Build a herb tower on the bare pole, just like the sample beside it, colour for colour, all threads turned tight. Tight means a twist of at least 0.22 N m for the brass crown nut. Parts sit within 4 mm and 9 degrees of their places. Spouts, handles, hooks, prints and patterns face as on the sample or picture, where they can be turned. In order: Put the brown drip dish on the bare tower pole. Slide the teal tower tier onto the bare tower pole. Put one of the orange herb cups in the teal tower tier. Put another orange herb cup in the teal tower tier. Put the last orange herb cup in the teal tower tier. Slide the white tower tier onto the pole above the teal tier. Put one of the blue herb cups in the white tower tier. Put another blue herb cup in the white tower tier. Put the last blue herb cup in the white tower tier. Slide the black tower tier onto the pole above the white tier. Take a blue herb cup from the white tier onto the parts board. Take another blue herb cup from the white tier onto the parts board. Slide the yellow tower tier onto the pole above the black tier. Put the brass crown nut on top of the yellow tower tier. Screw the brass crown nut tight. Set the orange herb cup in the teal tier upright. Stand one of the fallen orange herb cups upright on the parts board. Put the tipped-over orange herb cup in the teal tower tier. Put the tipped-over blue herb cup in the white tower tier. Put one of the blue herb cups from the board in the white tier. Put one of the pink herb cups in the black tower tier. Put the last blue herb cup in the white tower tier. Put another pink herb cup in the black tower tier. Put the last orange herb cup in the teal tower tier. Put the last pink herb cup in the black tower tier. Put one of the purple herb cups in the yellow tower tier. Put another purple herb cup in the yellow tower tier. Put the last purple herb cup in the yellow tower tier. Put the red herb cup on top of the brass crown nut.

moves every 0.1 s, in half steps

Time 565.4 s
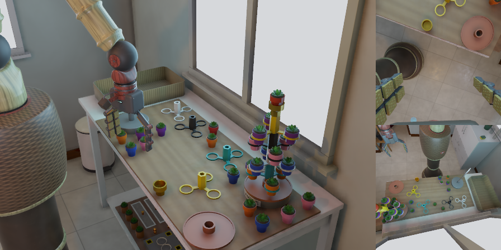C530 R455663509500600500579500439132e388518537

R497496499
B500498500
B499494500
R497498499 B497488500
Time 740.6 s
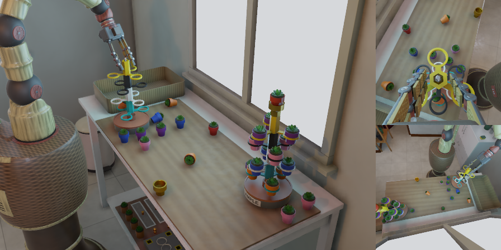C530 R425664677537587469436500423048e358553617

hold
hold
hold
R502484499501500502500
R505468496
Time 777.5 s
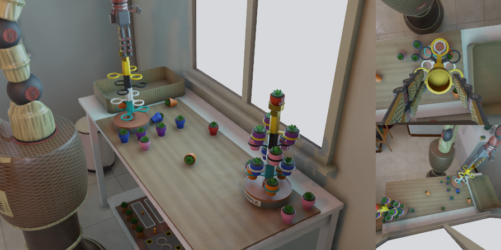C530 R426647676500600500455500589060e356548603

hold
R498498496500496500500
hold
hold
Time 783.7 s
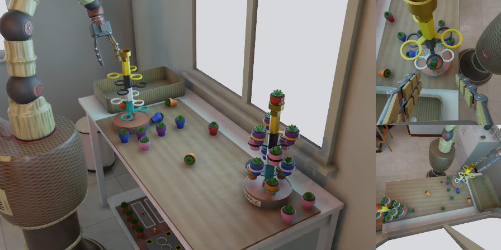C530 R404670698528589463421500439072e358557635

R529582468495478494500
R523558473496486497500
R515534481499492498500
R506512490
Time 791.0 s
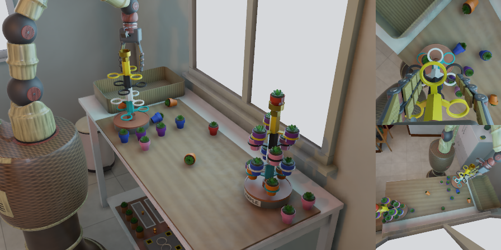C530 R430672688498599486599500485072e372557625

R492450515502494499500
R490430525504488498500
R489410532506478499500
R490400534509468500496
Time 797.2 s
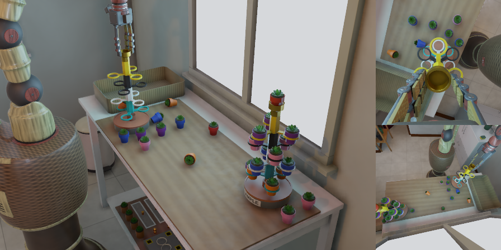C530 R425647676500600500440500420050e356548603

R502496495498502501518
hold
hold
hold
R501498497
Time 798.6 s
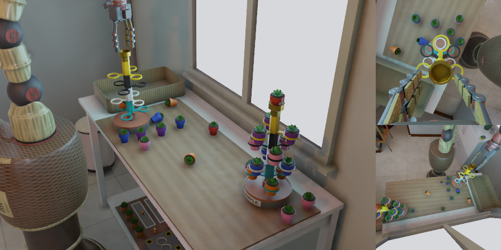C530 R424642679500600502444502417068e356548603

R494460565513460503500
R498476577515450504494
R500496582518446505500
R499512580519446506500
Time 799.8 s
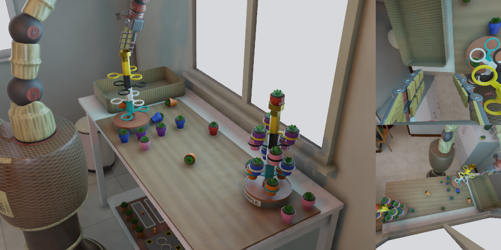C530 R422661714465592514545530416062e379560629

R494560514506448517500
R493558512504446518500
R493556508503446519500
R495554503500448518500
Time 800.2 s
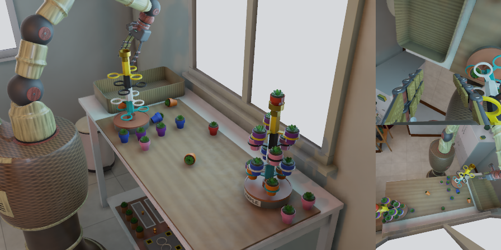C530 R421673717450587499569539439062e390571642

R494550496500448518500
R493548490497448517500
R494546487495448516500
R493546486492448515500
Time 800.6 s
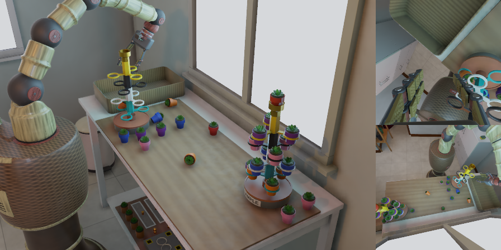C530 R420683715445580477582546466062e397584654

R494544483490448516500
R494542478489448514500
R495540476488450512500
R496538473487450511500
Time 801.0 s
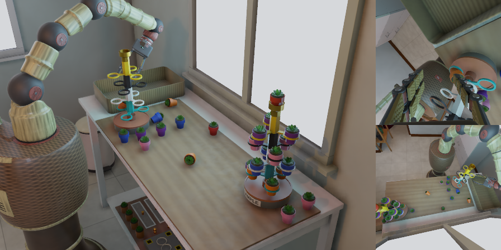C530 R419692712450572451584553492062e399597665

R495536471485450510500
R496536469484448508500
R496536469485448505500
R497536466484450503500
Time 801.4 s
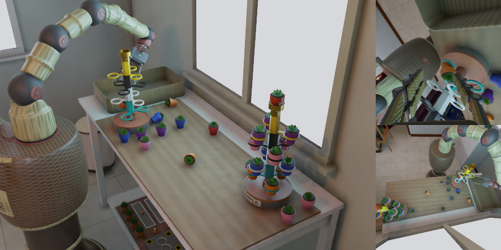C530 R418700706468563429580558516062e395606674

R497534466483450502500
R498532465484450499500
R498528470486454498500
R499522471487462497500
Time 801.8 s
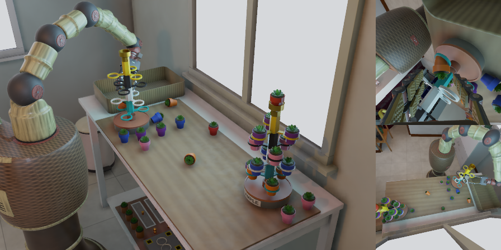C530 R418707700494554416571561534062e387609679

R500516478492474497500
R501508484496484497500
R500502491497492499500
hold
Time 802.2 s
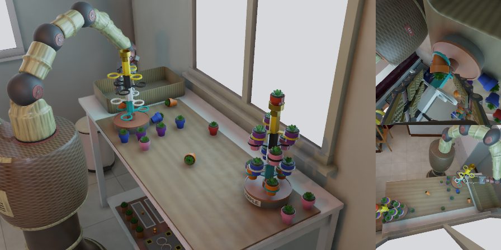C530 R418709698504551414568562540062e383609680

hold
hold
R499502485502500499500
R500510473
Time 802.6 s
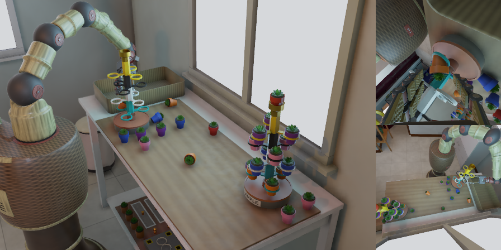C530 R418710697504551414568561540062e383609680

R501516462502500499500
R502520459502500499497
R502516463
R503512474
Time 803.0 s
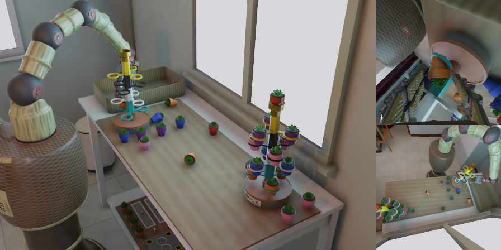C530 R418714690504552415568561540060e384607678

R499504485
R499500494
hold
R501496497500500500485
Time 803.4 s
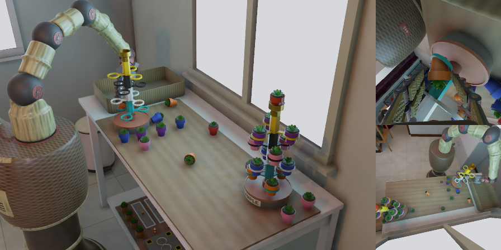C530 R418715689504552415568561540058e384607678

R501496497
hold
hold
hold
hold
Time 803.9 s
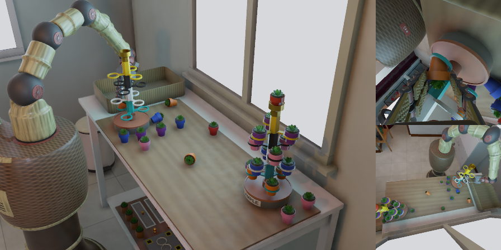C530 R418715689505552415568561540047e384607678

R500494500496496497500
R501492502494494492500
R501490502494498483500
R499492498495506476500
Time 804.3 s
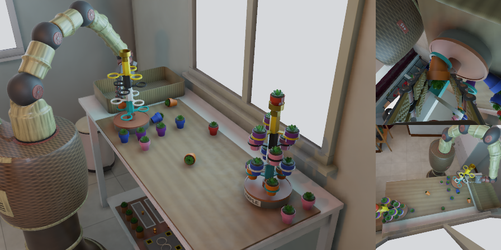C530 R418714690510548413573556539047e382608679

R497494495496510473500
R496498495497512475500
R494498496496512478500
R494498496496512478500
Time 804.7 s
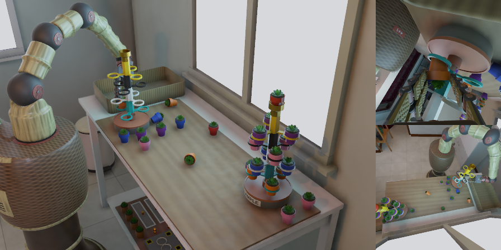C530 R417714689510544411584544531047e382610680

R494500496496512478500
R494502496498514479500
R494502496497514479500
R494500496497514481500
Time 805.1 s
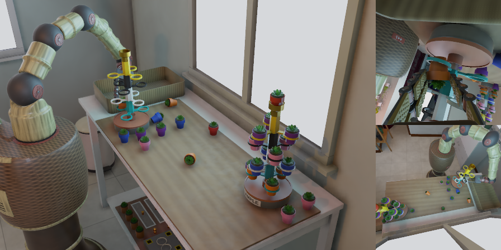C530 R416715689508540409593531522047e382613682

R494502496499512480500
R494504496501510479500
R494504496501508479500
R494504496499506480500
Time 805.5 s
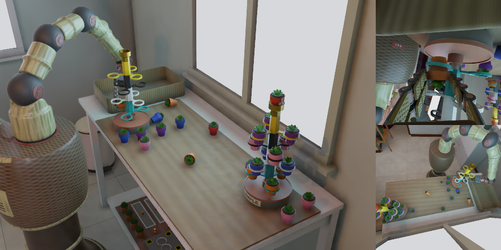C530 R415716689508539408597517515047e382615682

R496500497500504487500
hold
hold
hold
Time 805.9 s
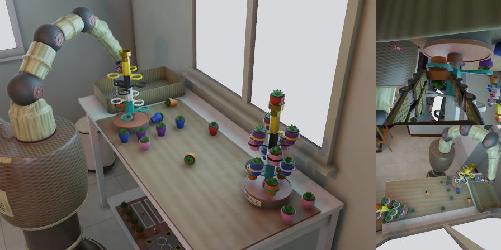C530 R414716689508539408598513514047e381615683

R500498496500500500513
hold
hold
hold
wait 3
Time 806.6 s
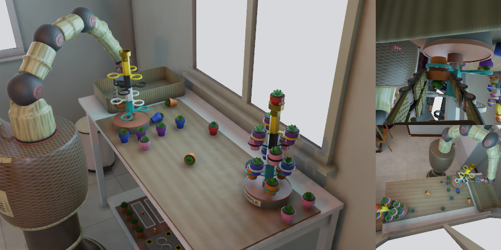C530 R414717689508539408598513514047e381616683

hold
hold
hold
hold
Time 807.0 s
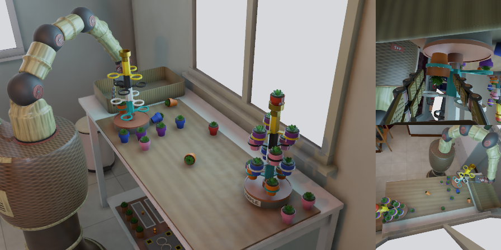C530 R414717689508539408598513514060e381615683

hold
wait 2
R500490509
R500484522503502501500
R501478544508506503500
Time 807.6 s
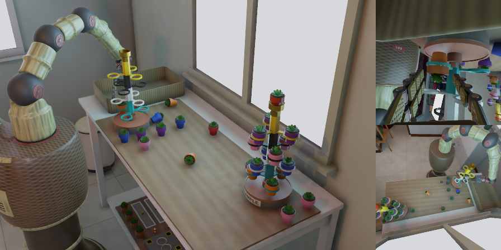C530 R414715692507540408598513514060e381616683

R508476556515512504500
R519480553527520505500
R529492541538528504504
R539498530544532503500
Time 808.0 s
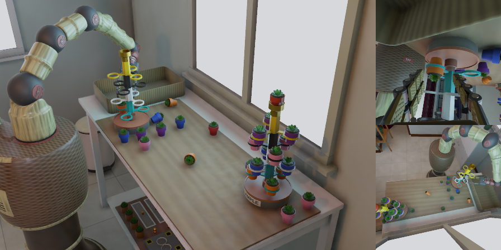C530 R418713703493557418599514501060e386614681

R543504524545534500500
R549506523544534494500
R555508522544536490500
R560506522544536485500
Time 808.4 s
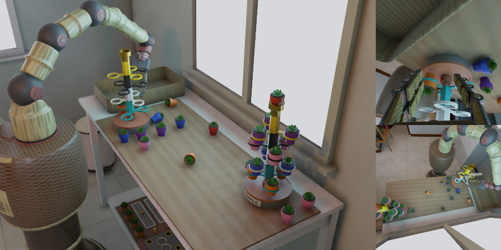C530 R427714708480577439598513484064e395606673

R563506520543536483500
R565506519540536478500
R568508520539538474500
R568506520537538471500
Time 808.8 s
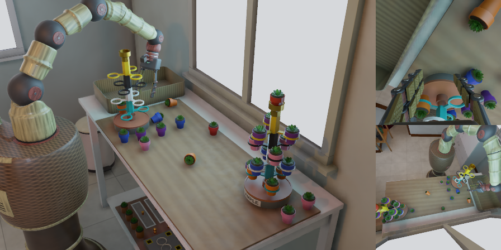C530 R442717713481594472591507459064e400598662

R566506521534538470500
R562504523532540466500
R561504524529542464500
R560504526525542461500
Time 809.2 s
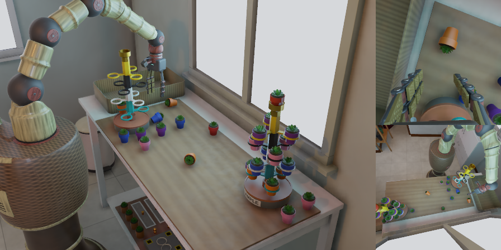C530 R455718718499600496576498435064e399591654

R555506526523542460500
R552512528519538462500
R545516524513532467500
R536522518506522477500
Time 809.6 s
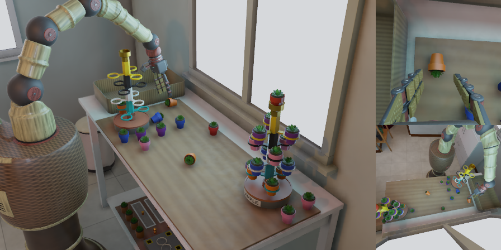C530 R466721724523597505555491417064e397591654

R523522511505512487500
R509514505
hold
hold
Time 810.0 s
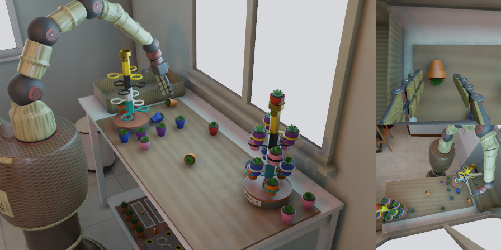C530 R468724725527596506552490415064e397594656

hold
R499510498500502500500
R502524499500504500500
R502542499
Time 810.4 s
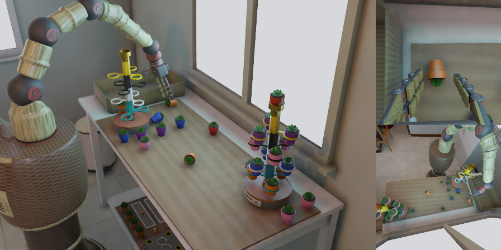C530 R468727725527596505551490415064e398595656

R503548501499504498496
R500544500
R499530498
R501510497
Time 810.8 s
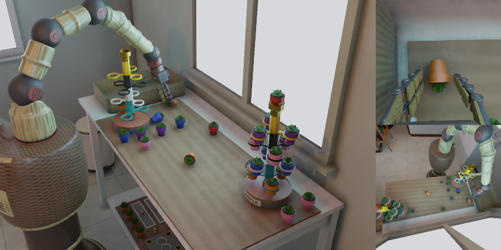C530 R468735726528596504550489414063e399601659

R500500496
hold
R499498498501500502484
R499498498
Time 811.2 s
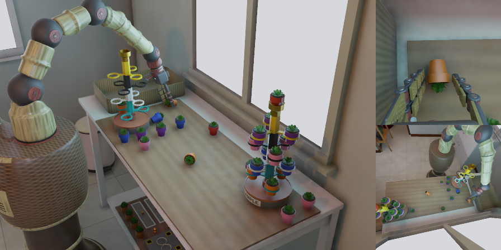C530 R468736726527596504550490414054e400601659

R499498498500500500500
hold
hold
hold
R501482497
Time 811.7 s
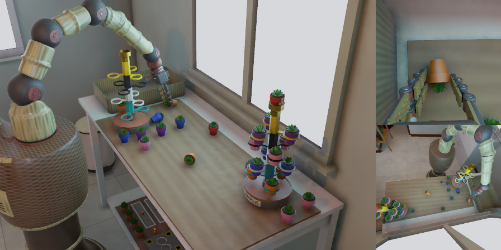C530 R468736726527596504550489414047e400601660

R501466497499498503500
R503434492497496508500
R503414483493494512500
R506400468489490519500
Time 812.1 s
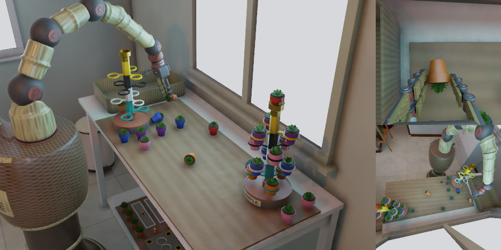C530 R469725725523597503552490415046e399595657

R508410447485486528500
R510436426479482535500
R512460407475478539500
R512480389471478541500
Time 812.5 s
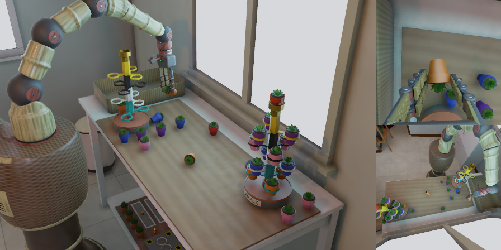C530 R470712711502600491564491424046e405592652

R514486379472480538500
R513490373470480535500
R513492369469480533500
R513496369468482531500
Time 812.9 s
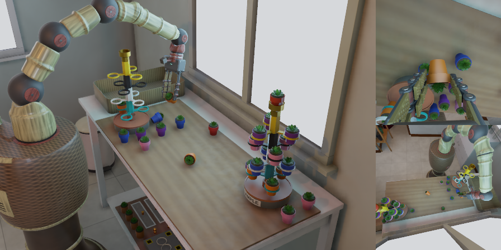C530 R474710687481594470576495436046e415597648

R514500366469484528500
R513502369469484527500
R511508368466482526500
R507518369465482524500
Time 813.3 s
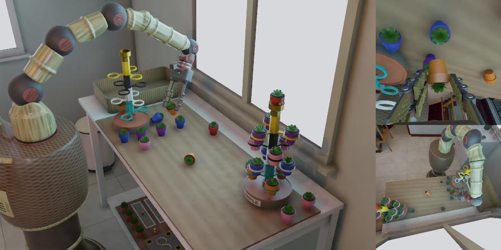C530 R477710664470582452583498444046e423604644

R504528373462482523500
R501540379462482523500
R497552385463482520500
R498554396468484516500
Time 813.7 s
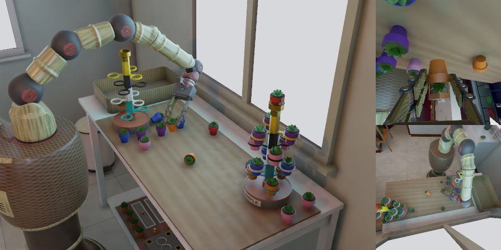C530 R478719637465560428590500456046e430615642

R498550410475488512500
R499536434484492508500
R498524459
R497508481497498499500
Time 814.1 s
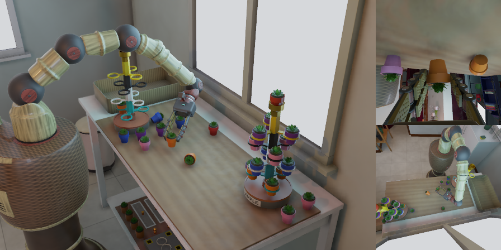C530 R479727624466549420592501461046e434623640

hold
hold
hold
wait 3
R496496502
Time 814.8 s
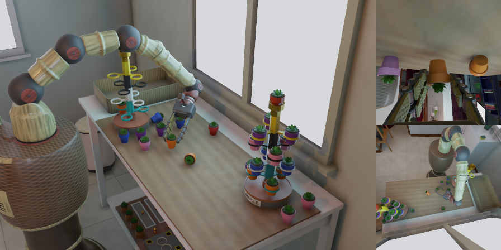C530 R479728622466548419592500462046e434623640

hold
hold
hold
R496504497
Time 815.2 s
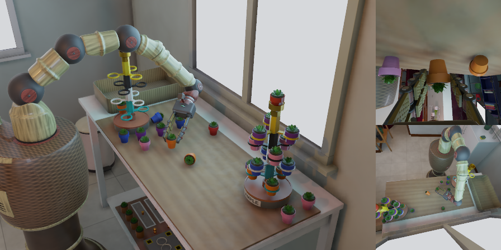C530 R479728622466548419592500462046e434623640

R495512498499498498500
R496518500
R496516502
R497514499502498499500
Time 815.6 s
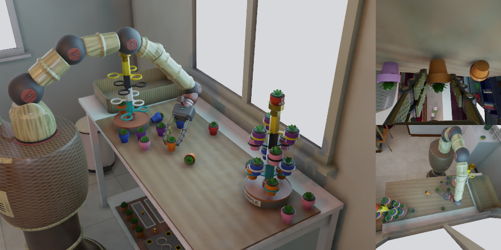C530 R478732623467548419593499462046e435626641

R497512499501498497518
hold
R496500500
hold
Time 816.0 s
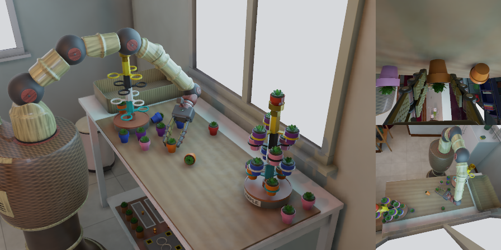C530 R478734622469549419593499463049e435627641

hold
hold
hold
hold
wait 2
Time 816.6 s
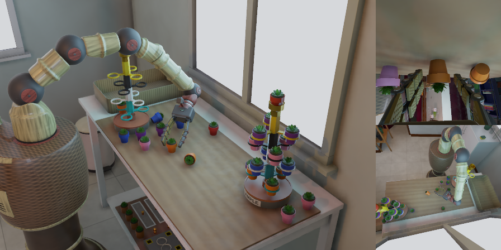C530 R478734622468549419593499463065e435627641

R500484504
R503470512504500498500
R506448517513500496500
R506434517525502492500
